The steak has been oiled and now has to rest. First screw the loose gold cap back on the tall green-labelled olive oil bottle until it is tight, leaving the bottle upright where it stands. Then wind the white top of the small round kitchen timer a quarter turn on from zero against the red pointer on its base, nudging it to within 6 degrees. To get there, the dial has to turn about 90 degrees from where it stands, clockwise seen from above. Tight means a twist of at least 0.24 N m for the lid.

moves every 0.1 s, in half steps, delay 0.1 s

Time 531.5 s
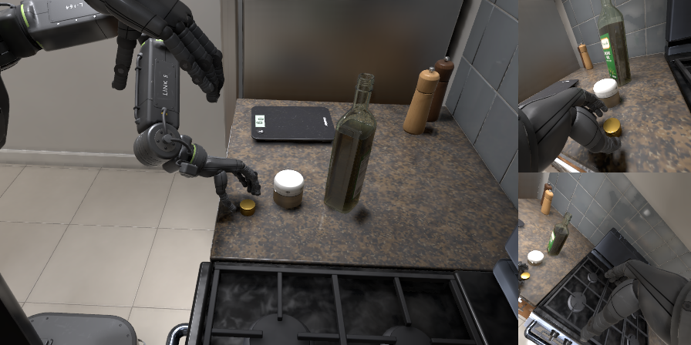C538 R477546345500600500600500496081t513490603i518589604m503590605r489590602l476588586e399512294 L497635397541587474424517437043t513486605i518431606m503430605r490431602l477430592e447558452

L503512497
Lt499514501i500496500
Lt500506500
Lt500504500
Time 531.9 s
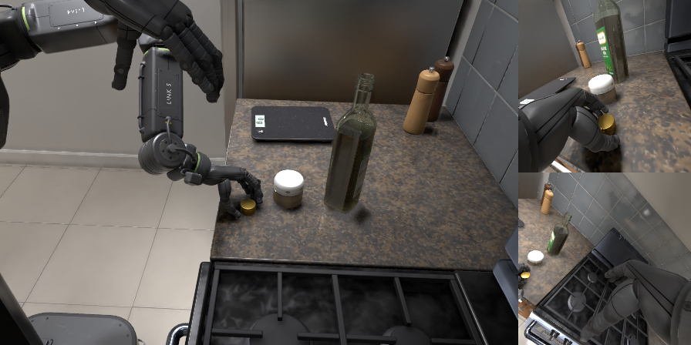C538 R477546345500600500600500496081t513490603i518589604m503590605r489590602l476588586e399512294 L498637396542587474424517437043t513488604i518432605m503432605r490431602l477430592e447559451

hold
Lt499499500i500502500m500502500r500502500l500502500
Lt499493500i500508500m500508500r500508500l500508500
Lt499489500i500512500m500512500r500512500l500512500
Lt499498500i500501500m500501500r500505500l500505500
Lt500494499i500503499m500501499r500505500l500504500
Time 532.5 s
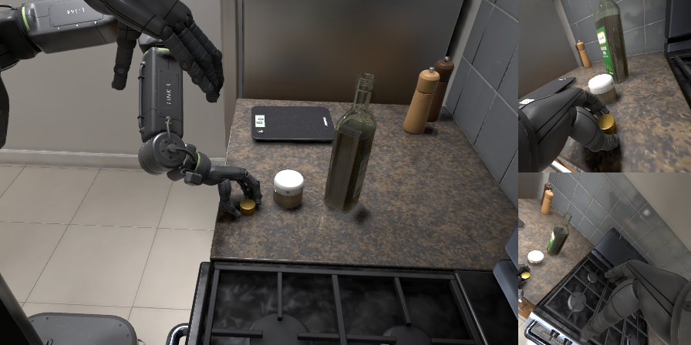C538 R477546345500600500600500496081t513490603i518589604m503590605r489590602l476588586e399512294 L498638396542587474424517437029t513482605i518440606m503440606r490440602l477439592e447559451

Lm500500499l500502500
Ll500503500
Li500502500m500502500r500503500
hold
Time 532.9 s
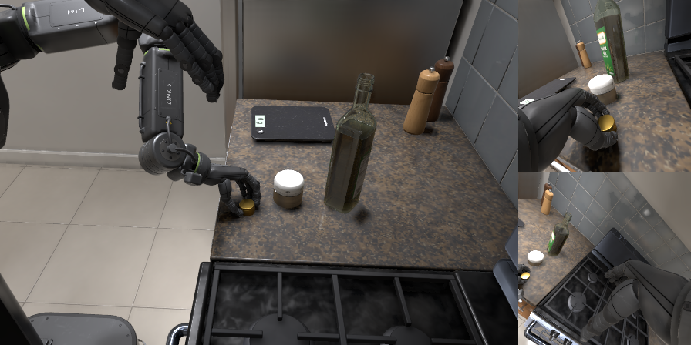C538 R477546345500600500600500496081t513490603i518589604m503590605r489590602l476588586e399512294 L498637396542587474424517437028t513480604i518439605m503439605r490442602l477442592e447559451

hold
Lt500496500i500503500
Lt500495500m500502500l500501500
Lt501494499i500504500
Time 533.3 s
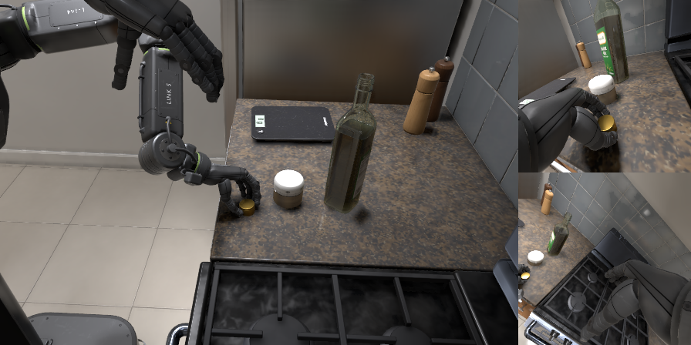C538 R477546345500600500600500496081t513490603i518589604m503590605r489590602l476588586e399512294 L498637396542587474424517437028t513480604i518440605m503439605r490442603l477442592e447559451

L497496501t501493498m500503499r500503499l500502500
L497472501i499505499m500504499
L500440500r500503500
L506404501e483440519
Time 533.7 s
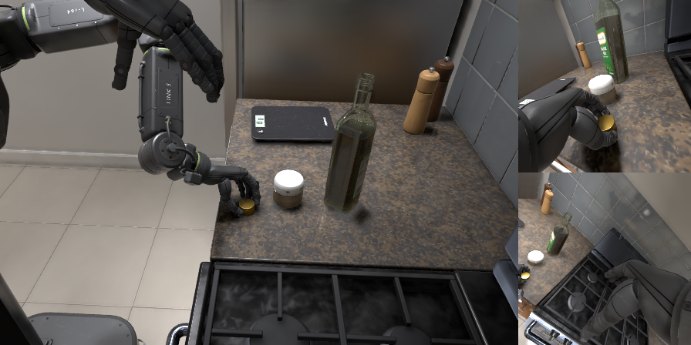C538 R478546345500600500600500496081t513490603i518589604m503590605r489590602l476588586e399512294 L498636396542587474424517437027t513479604i518440605m503440605r490445602l476444592e446557452

L515378505500498500500e478426521
L532366506e474424519
L547362508500496500500e473430516
L559364509e474438510
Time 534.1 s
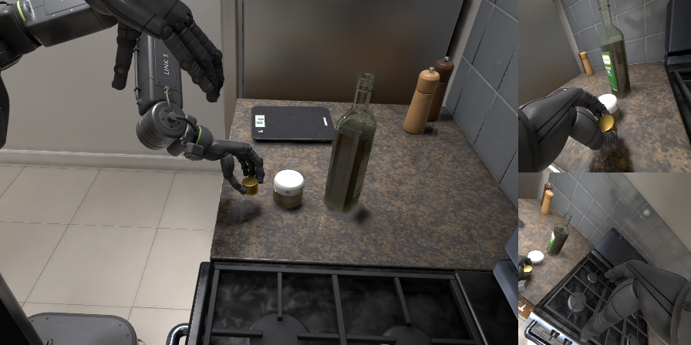C538 R477546345500600500600500496081t513490603i518589604m503590605r489590602l476588586e399512294 L501617396542587474425517436027t513480604i517441605m503440605r490446602l476444592e443546455

L565366512498494499500t499495500i500502500m500502500e477448503
L568366511e479454497
L568366511499494497500e484462491
L568364511t500495499e488466483
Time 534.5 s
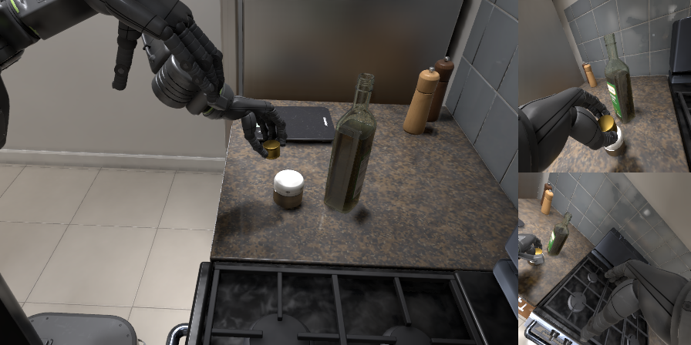C538 R478546345500600500600500496081t513490603i518589604m503590605r489590602l476588586e399512294 L512596398542587475427517434027t512480605i517440606m503440606r490446602l476444592e439538455

L569366512501494498500e492472474
L569366512t500494498i500504499m500503499e495478467
L569368512500494500500t500493499e500484456
L575382514t500492499i500505499m500504499r500501500l500501500e508496444
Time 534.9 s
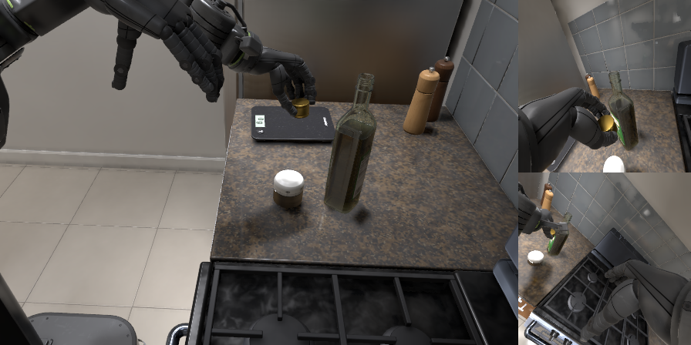C538 R477546345500600500600500496081t513490603i518589604m503590605r489590602l476588586e399512294 L523575400543587477428517432027t512480604i517441605m503440605r490446602l477444592e438533451

L581400515499494497500i500504499e516510430
L587434515e523530420
L588466513499496497500e528548409
L579492514
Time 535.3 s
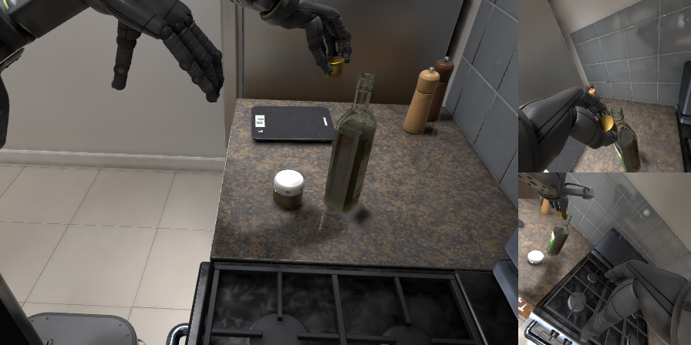C538 R477546345500600500600500496081t513490603i518589604m503590605r489590602l476588586e399512294 L537560402543587477430516430026t512480605i518441605m503440605r490447602l476445592e441536439

L565506512
L542508510
R495498502
hold
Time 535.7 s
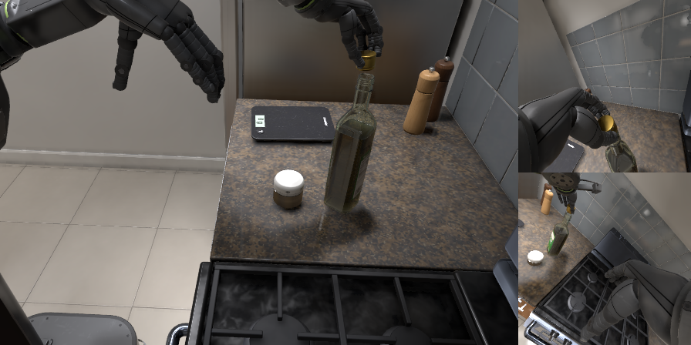C538 R478546345500600500600500496081t513490603i518589604m503590605r489590602l476588586e399512294 L547560403543587477430516430026t512480605i518441605m503440605r490447602l476445592e443543428

L498502504501498498500t501494499i500502500
hold
hold
Li500503499m501503499
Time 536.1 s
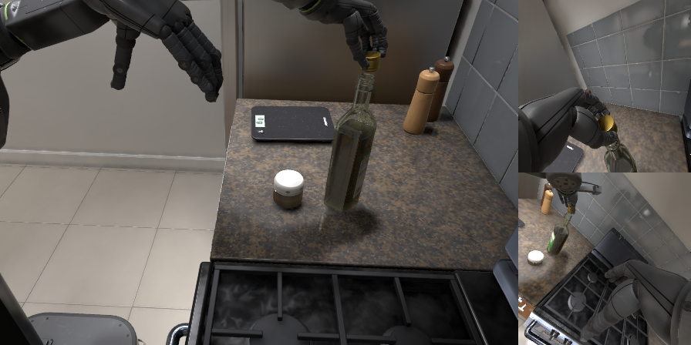C538 R477546345500600500600500496081t513490603i518589604m503590605r489590602l476588586e399512293 L548561403544587478431517430027t513480605i518441606m503440605r490447602l476445592e443544427

hold
R503500503501502498500
R516506509502504495500e520508505
R540514518505508489500e538518508
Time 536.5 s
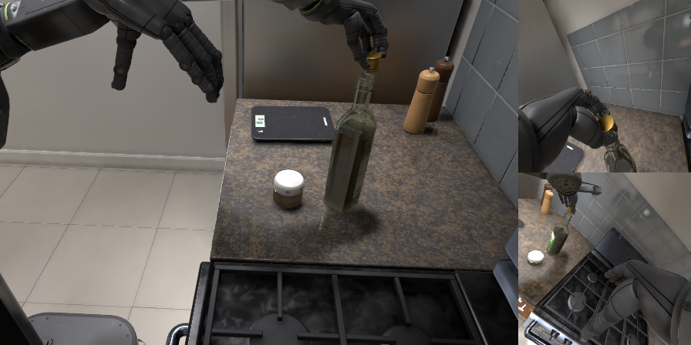C538 R478546345500600500600500496081t513490603i518589604m503590605r489590602l476588586e400512294 L548561403544587478431517430027t513480605i518441605m504440605r490447602l476445592e443544427

R566526528510512483500e560530512
R593538542517518477500e580544516
R612552557524520471500e598560522
R627564573533522465500e611580526
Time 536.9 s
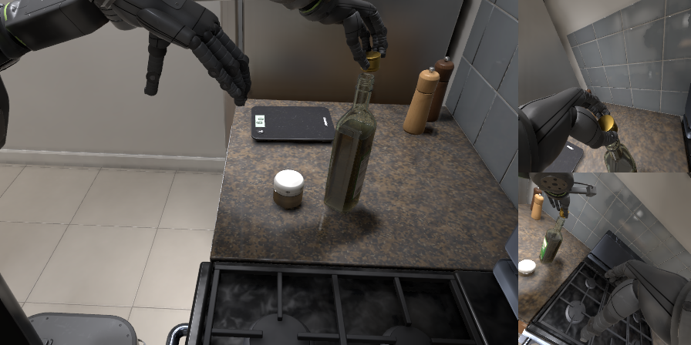C538 R489550349509599506599492488081t513490603i518589604m503590605r489590602l476588586e410518296 L548561403544587478431517429027t513480605i518441605m504440605r490447602l476445592e443544427

R634578587546522461500e617604528
R635588596557522460500e618626531
R626598601567520462500e611646532
R613606599575520466500e599662534
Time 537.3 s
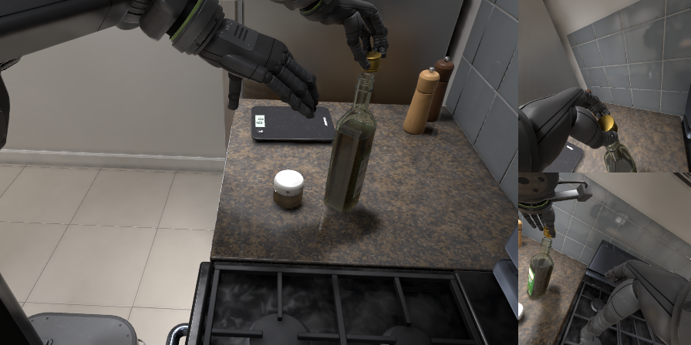C538 R511562363529592526594478473081t513489603i518589604m503590605r489590602l476588586e428535301 L548561403544587478431517429027t513480605i518441605m504440605r490447602l476445592e443544427

R597614592579518470500e583674535
R580618580582518473500e562680532
R563620565582516480500e544680533
R546618549577516484500e525670531 Le501504494
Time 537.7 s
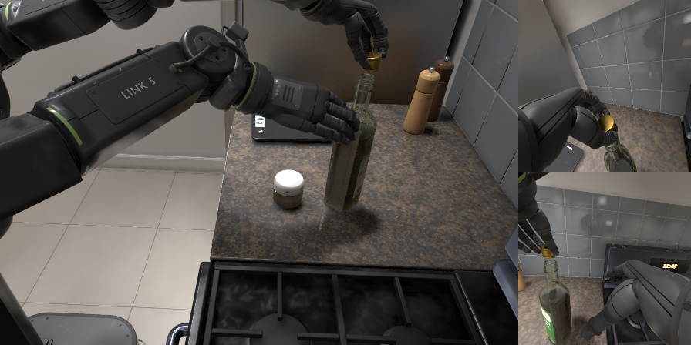C538 R528578378546569556587480454081t513489603i518589604m503590605r489590602l476588586e440561306 L548561404544587478431517429027t513480605i518441605m504440605r490447602l476445592e443544427

R530612535568514489500e511654529
R518598523558514493500e499632526
R509582515546510496500
R503562508532508497500
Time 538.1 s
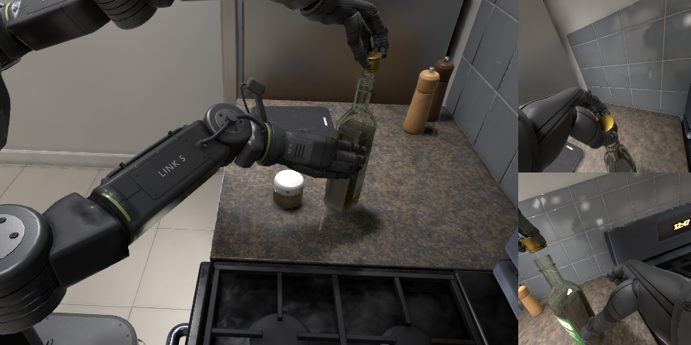C538 R534595384554543573582494443081t513489603i518589604m503590605r489590602l476588586e441583310 L548561403544587478431517429027t513480605i518441605m504440605r490447602l476445592e443544427

R500540504521506498500
hold
R497506501
hold
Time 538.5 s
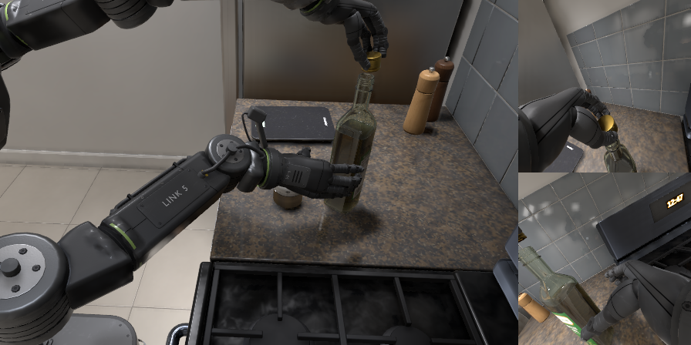C538 R534601385556534575580500440081t513489603i518589604m503590605r489590602l476588586e440589311 L548561403544587478431517429027t513480605i518441605m504440605r490447602l476445592e443544427

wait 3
R496498500
R496496500
hold
hold
R496498500
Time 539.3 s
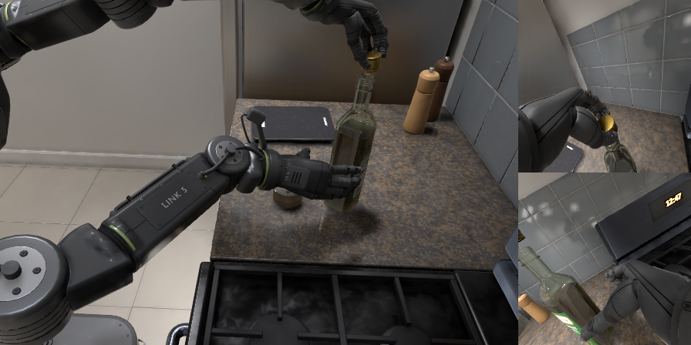C538 R534601385556534575580500440081t513489603i518589604m503590605r489590602l476588586e440589311 L548561403544587478431517429027t513480605i518441605m504440605r490447602l476445592e443544427

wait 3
R512498521
R527498543
R540498562
R546498569498500499500
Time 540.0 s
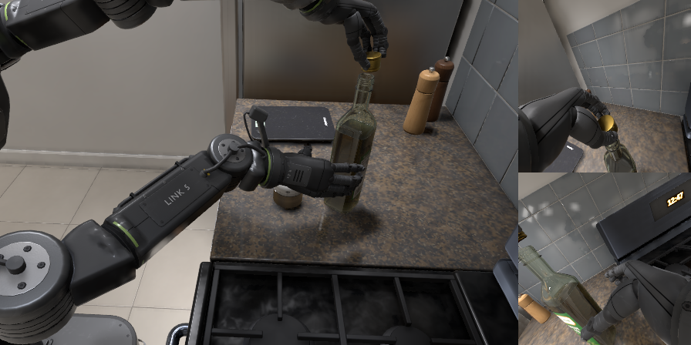C538 R537601389556534575580500440081t513489603i518589604m503590605r489590602l476588586e442589317 L548561403544587478431517429027t513480605i518441605m504440605r490447602l476445592e443544427

R545498571
R542496567
R537496558
R530496546
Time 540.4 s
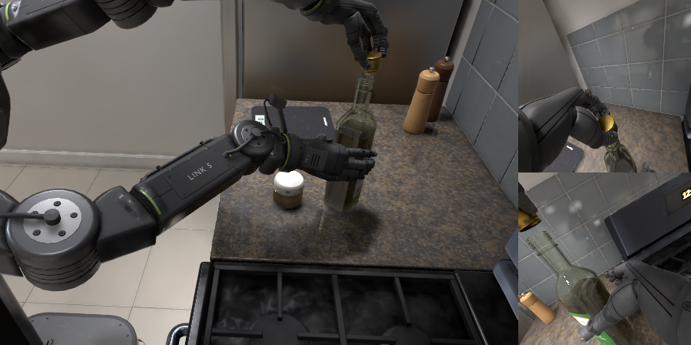C538 R544601400556534576581500441081t513489603i518589604m503590605r489590602l476588586e443587334 L548561404544587478431517429027t513480605i518441605m504440605r490447602l476445592e443544427

R517498530
hold
hold
R497496501
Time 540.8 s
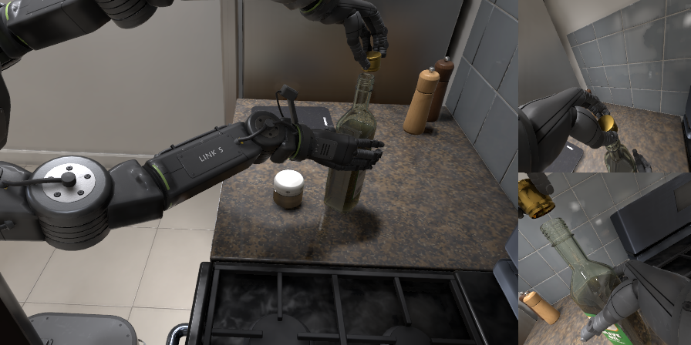C538 R548601404556534575580500440081t513489603i518589604m503590605r489590602l476588586e443585341 L548561404544587478431517429027t513480605i518441605m504440605r490447602l476445592e443544427

hold
hold
Rt500502501i500498501m500497500r500497500l500498501
Rt500508501i500492501m500492500r500492500l500494503
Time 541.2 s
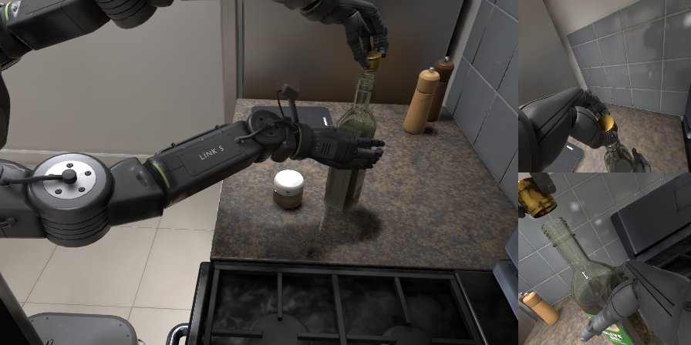C538 R548601405556534575580500440081t513490603i518589604m503590605r489590602l476588586e443585342 L548561404544587478431517429027t513480605i518441605m504440605r490447602l476445592e443544427

Rt500511501i500488501m500488500r500488500l500492504
Rt500512500i500488500m500488500r500488500
Rt500512500i500489500m500488500r500488500l501494503
Rt500512500i500489500m500488500r500488500l501491502
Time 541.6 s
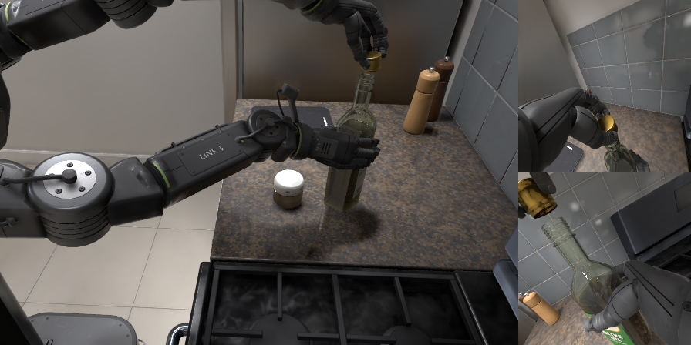C538 R548601405556534575580500440061t513502604i518576605m503577605r490576602l476580590e443585342 L548561404544587478431517429027t513480605i518441605m504440605r490447602l476445592e443544427

Ri500496500m500499500r500499500l500494502
Rt501528497i499489500m500496499r500497500
Rt503545489i499480498m500492499r500495500
Rt504547486i499475497m500488498l500497501
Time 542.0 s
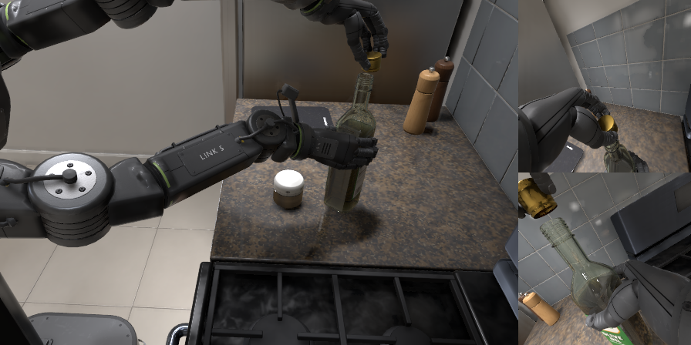C538 R548601405556534575580500440056t513506605i517574605m503575605r489574602l477574592e443585342 L548561404544587478431517429027t513480605i518441605m504440605r490447602l476445592e443544427

R495500498t504547484i500472495m500484497
R496506498
R496512498l501497501
hold
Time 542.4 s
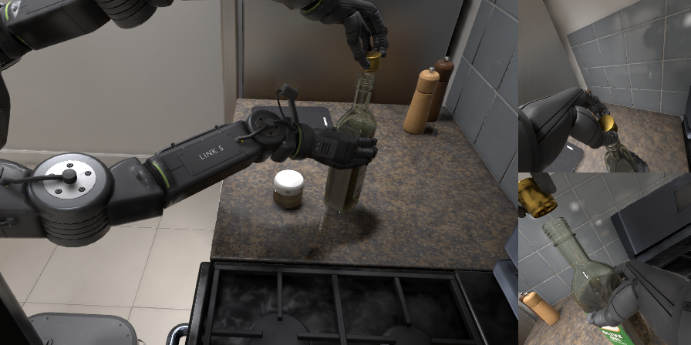C538 R548601405556534575580499440055t514507605i518574605m503575605r489575602l477574592e443585342 L548561404544587478431517429027t513480605i518441605m504440605r490447602l476445592e443544427

hold
hold
hold
L497506501500510504500
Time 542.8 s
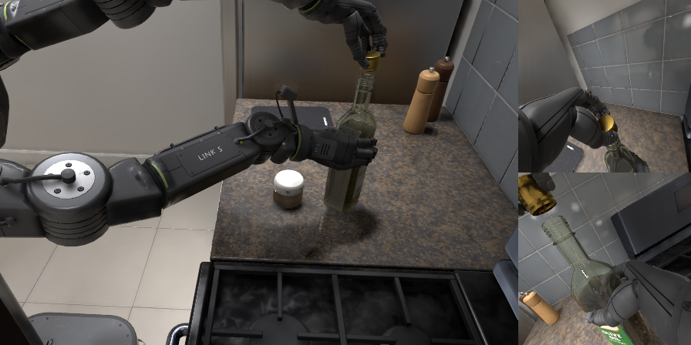C538 R548601405556534575580498440055t515507605i519574605m504575605r490575602l478574592e443585343 L547561404544587478431517429027t513480605i518441605m504440605r490447602l476445592e443544427

L497512501503518508500
L499518502504520511500
Rt500546484l500498501 L497522501504514511500
L498524499
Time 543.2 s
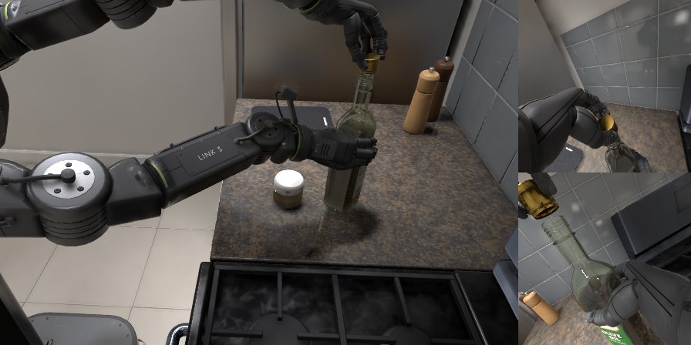C538 R548601405556534575580498440055t515507605i519574605m504575605r490575602l478574592e443585343 L547563404539589476425515435027t513480605i518441605m504440605r490447602l476445592e444545427

L498522499
L497520501
L497518501
hold
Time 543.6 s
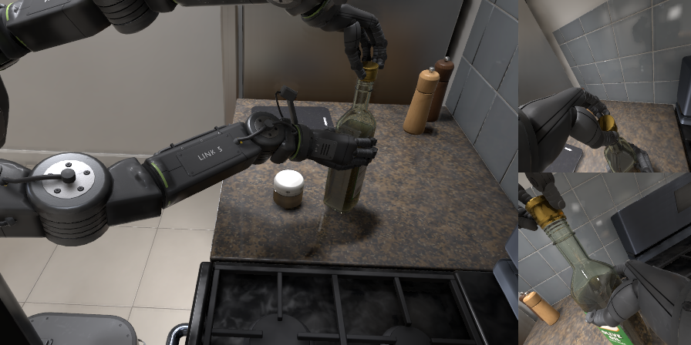C538 R548601405556534575580498440055t515507605i519574605m504574605r490575602l478574592e443585343 L547566404536590476424514437027t513480605i518441605m504440605r490447602l476445592e444547428

hold
hold
L497502501
hold
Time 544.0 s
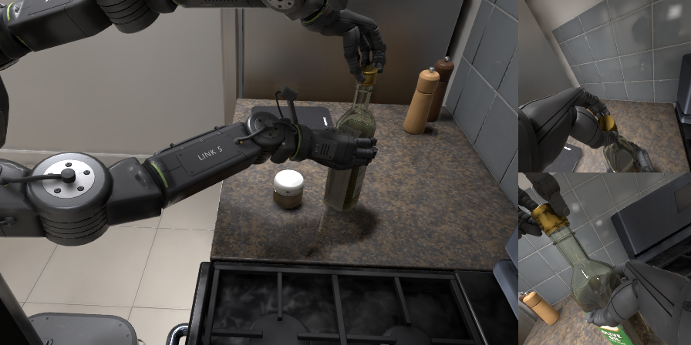C538 R548601405556534575580498440055t515507605i519574605m504574605r490575602l478574592e443585343 L547567403536590476424514437027t513480605i518441605m504440605r490447602l476445592e445547429

Rt499546484r501493499
hold
hold
L496500500
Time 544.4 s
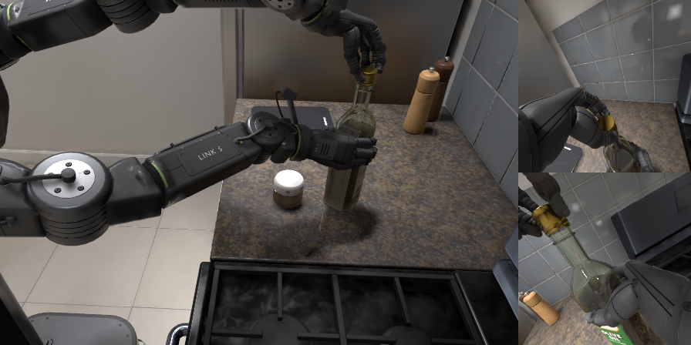C538 R548601405556534575580499440055t515507605i519574605m504574605r491574602l478574592e443585343 L548567404536590476424514437027t513480605i518441605m504440605r490447602l476445592e445547429

hold
hold
L496500500
hold
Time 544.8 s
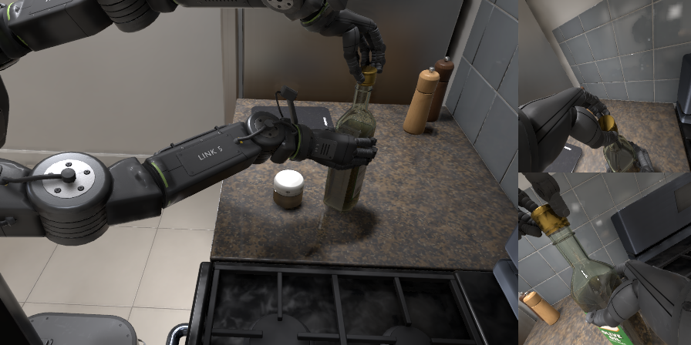C538 R548601405556534575580499440055t515507605i519574605m504574605r491574602l478574592e443585343 L547567404536590476424514437027t513480605i518441605m504440605r490447602l476445592e445546430

hold
hold
Rt498547484m500485498r500492500 L498506499
L498510499
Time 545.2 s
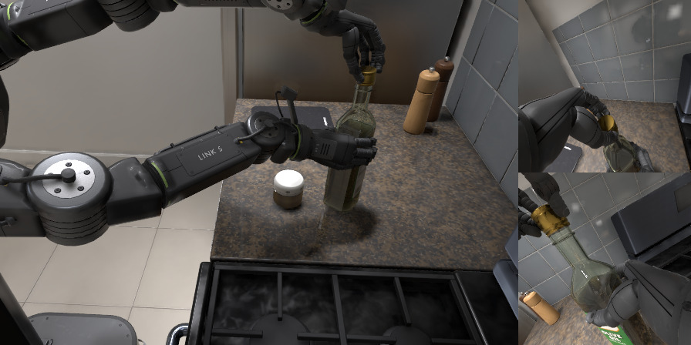C538 R548601405556534575580499440055t515507605i519574605m504574605r491574602l478574592e443585343 L547567404536590476424514437027t513480605i518441605m504440605r490447602l476445592e445546430

L500514500
L500512500500506500500
L500510500500526500500
L499506502500552500500
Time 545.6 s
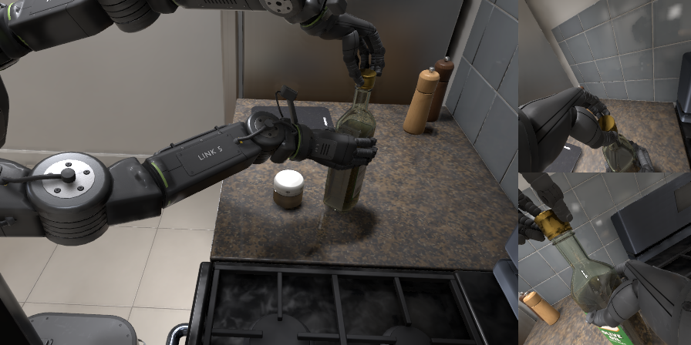C538 R548601405556534575580499440055t514507605i519574605m504574605r491574602l478574592e443585343 L547569404536590475423514438027t513480605i518441605m504440605r490447602l476445592e445547432

L498504504498570499500t499493498i500503500
L500504504497580497500t498492498m500504499
L500502504493582492500i500503500
L501502503490578489500
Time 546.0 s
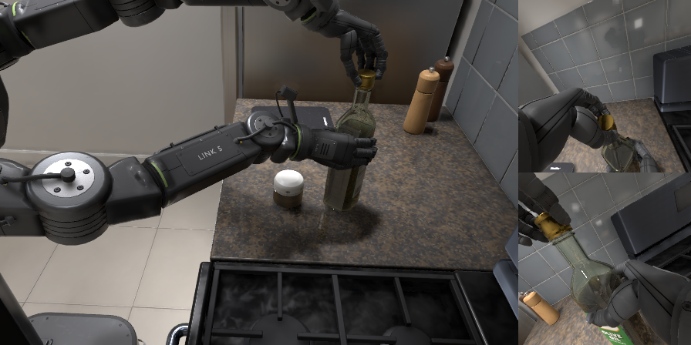C538 R548601405556534575580499440055t514507605i519574605m504574605r491574602l478574592e443585343 L547569403525590464406514470026t514479604i518441605m503440605r490447602l476445592e446550442

L500502504489556491500
L501502503493532492500
hold
R497508497
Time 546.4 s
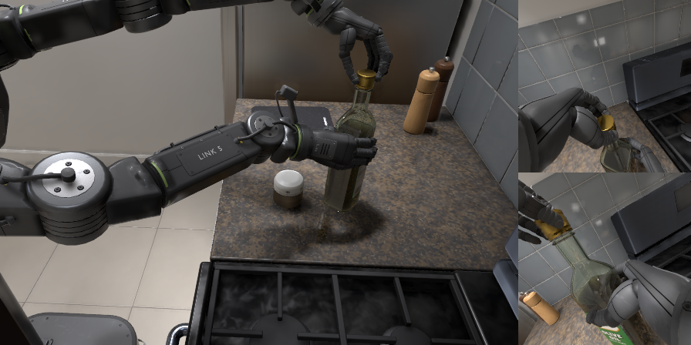C538 R548601405556534575580499440055t514507605i519574605m504574605r491574602l478574592e443585343 L547569404517587454402517497026t514479605i518442605m503440605r490447602l476445592e447554444

hold
hold
L497502501t497494499i500502500m500502500
L496502500500498500500t499498500i500501500m500501500
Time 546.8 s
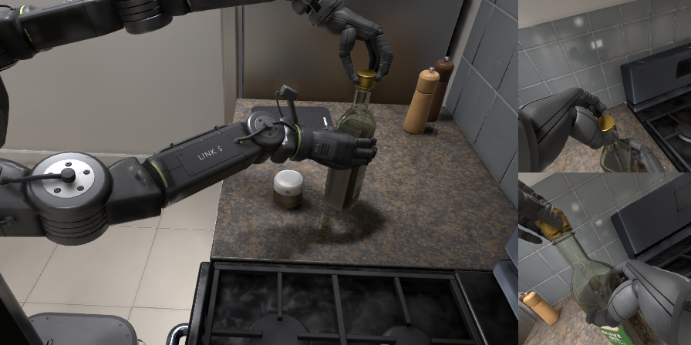C538 R548601405556534575580499440055t514507605i519574605m504574605r491574602l478574592e443585343 L547569404517587453402518498026t514480605i518442605m503441605r490447602l476445592e447554444

Lt500501500i500499500m500499500r500499500l500499500
L496502498500498500500t500501500i500498500m500499500r500498500l500498500
L498502499500498500500t500502500i500498500m500498500r500497500l500497500
L498500499500496500500t500502500i500497500m500497500r500497500l500497500
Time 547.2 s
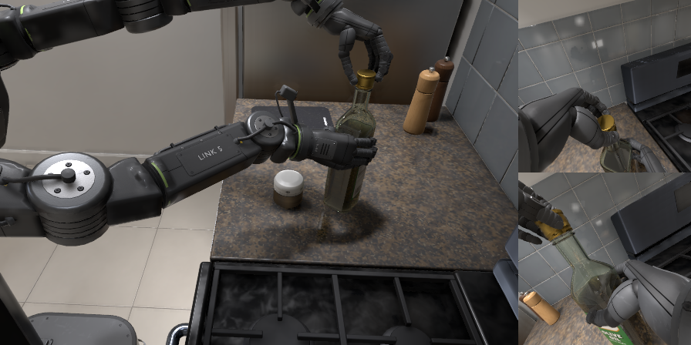C538 R548601405556534575580499440055t514507605i519574605m504574605r491574602l478574592e443585342 L547570404517587453402518497029t514481605i518440606m503439605r490446602l476444592e447554445

Lt499506500i500494500m500494500r500493500l500493500
L496500498500492500500m500496500r500489500l500489500
L494500499495466498500r500491500l500491500e491478529
Rt497547484m500485497r500493500e500496504 L491502500489438495500t499501500
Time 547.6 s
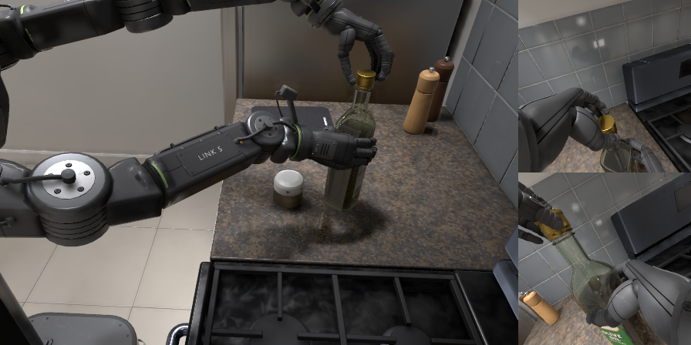C538 R548601405556534575580499440055t514507605i519574605m504574605r491574602l478574592e443586342 L547570404518587454402518494039t514487605i518435606m503434605r490437603l476435592e446553447

L487506499484412491500
L486508498483394488500
L488506497485384484500
L492500494491380485500
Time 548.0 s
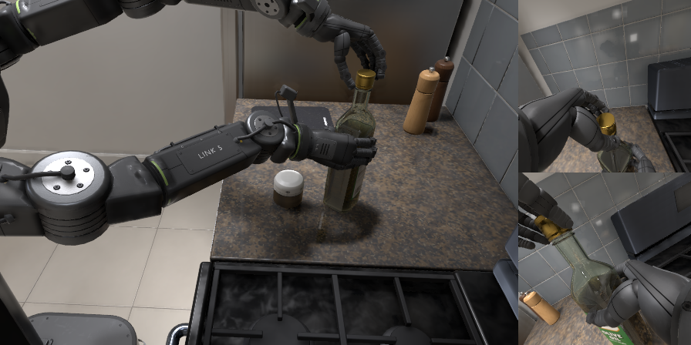C538 R548601405556534575580499440055t514507605i519574605m505574605r491574602l478574592e443585342 L546571404541583462416518449040t513487605i518434606m503434605r490434603l476432592e444545447

L495496491499386488500
L493496490501416494500
hold
hold
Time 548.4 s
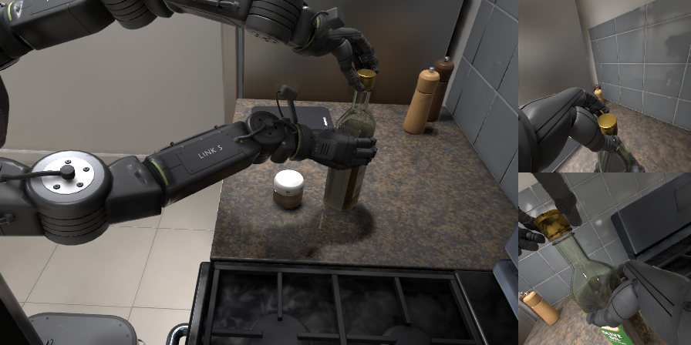C538 R548601405556534575580499441055t514507605i519574605m505574605r491574602l478574592e443585342 L547570404560579489456521412040t513487605i518434606m503434605r490434603l476432592e445548426

hold
R498508499
hold
hold
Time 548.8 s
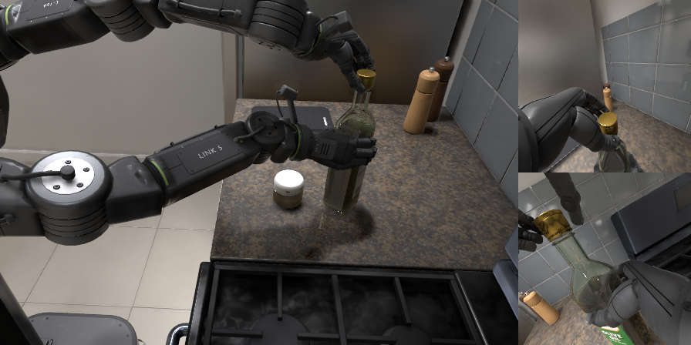C538 R548601405556534575580499440055t514507605i519574605m505574605r491574602l478574592e443585342 L546570404561579492461521410040t513487605i518434606m503434605r490434603l476432592e444549424

L499500502t500496500i500504500m500503500r500503500l501502500
L500500504500502500500t500490500i500509500m500508500r500509500l501508500
Lt500493500i500507500m500507500r500507500l500507500
L498500504t500488497i499506498m500502499r500506500l500506500
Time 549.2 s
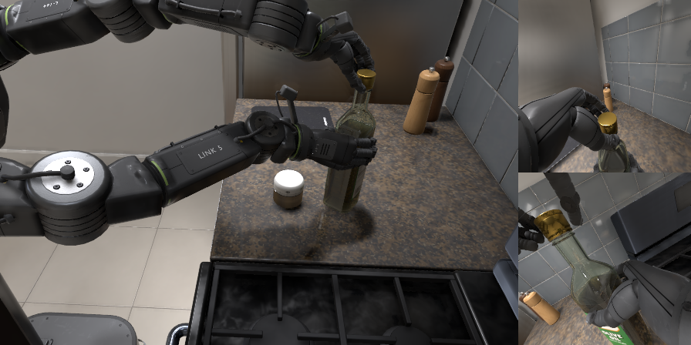C538 R548601405556534575580499440055t514507605i519574605m505574605r491574602l478574592e443585342 L546570404561579492461521410030t513482605i518439606m503439605r490439603l477437592e445549424

L497500503500502500500t502474491i499513496m501504498
L497500501500504500500t505461480i499521492m501509496
Lt505461479i499524492m501511496
L498498504500508500500t505461479i499526491m500514496r500502500l500502500
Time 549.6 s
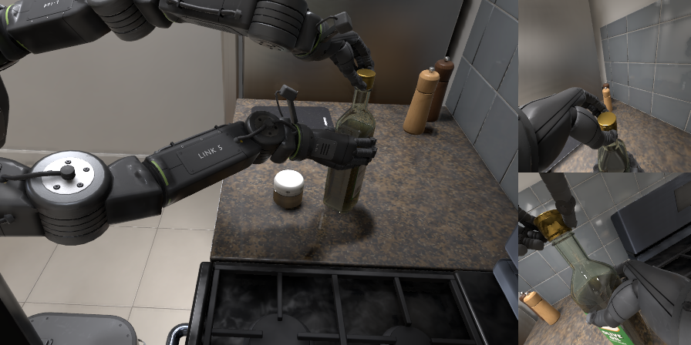C538 R548601405556534575580499440055t514506605i519574605m505574605r491574602l478574592e443585342 L546570404560579491460521411025t514477604i518439605m503440605r490443603l477440592e445548425

R497510497 L500498509500536500500t504462479i499527490r500503500l500503500e504490579
L501500512500566500500e499484629
L501500513498590499500
L501500513497604501500
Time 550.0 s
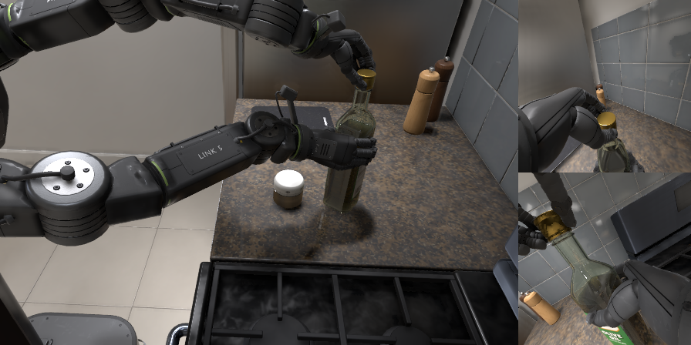C538 R548601405556534575580499440055t514507605i519574605m505574605r491574602l478574592e443585343 L547570404557580479442521421024t515477604i516440605m502441605r490445603l477443592e445546441

R499508497 L501500512497608501500
L506500511498610499500t502461478m502512496
L508498510497604497500
L513496510498598495500
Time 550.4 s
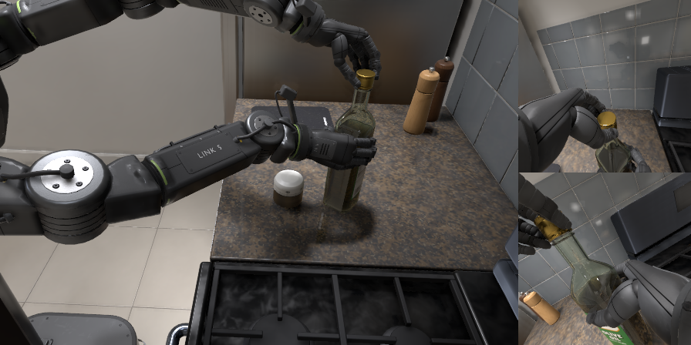C538 R548601405556534575580499440055t514507605i519574605m505574605r491574602l478574592e443585343 L546571404534581452408518466024t515477604i516439605m503440605r490446603l477443592e445552455

L509498509496576494500
L505500504496548494500
L497500501495524496500
Lt501461478
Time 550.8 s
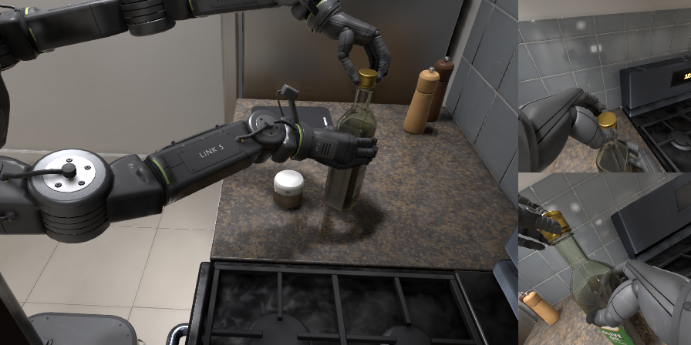C538 R548601405556534575580499440055t514507605i519574605m505574605r491574602l478574592e443584343 L547571405515580441402520503024t515477604i516440605m504441605r490446603l477443592e447558449

hold
hold
hold
Lt501461480i501525491m500512496
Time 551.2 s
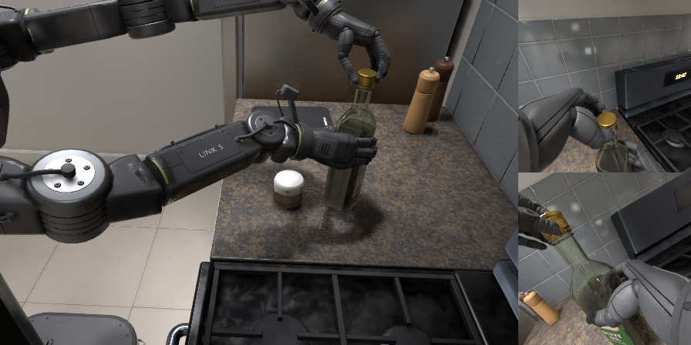C538 R548601405556534575580499440055t514507605i519574605m505574605r491574602l478574592e443584343 L547571405513579440402520505024t514477604i516440605m504441605r490446603l477443592e447559448

Lt499480493i501512497m500506498
L497500501501498498500t500501500i499500500m501500500
Li498499500m501499500r500499500l500499500
L497500501501496498500t500501500i499498500m500498500r500498500l500498500
